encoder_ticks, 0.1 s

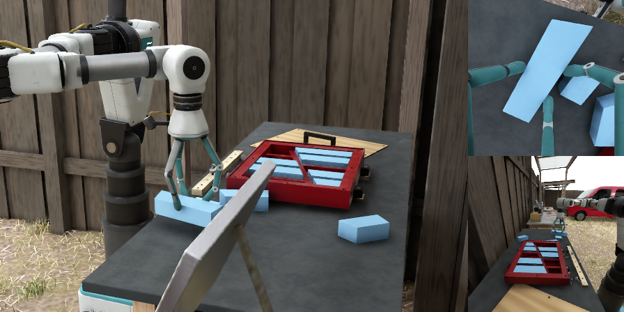R joints 95 89 -89 137 91 -91 -30, 400 -392 70, 0 0 -100, 21 98 0, 56, tips 0 -38 200, 26 19 198, -26 19 199. Torso joints 289. Base. Camera 883 -1421 521, -33 90 -30, 94 35 0
3134,3055,1035,3604,3081,1010,1711,56,0,-38,200,26,19,198,-26,19,199,289,0,0,2048

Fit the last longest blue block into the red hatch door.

3164,3019,1079,3598,3138,960,1964,62,0,-38,199,32,18,199,-32,18,199,289,0,0,2048
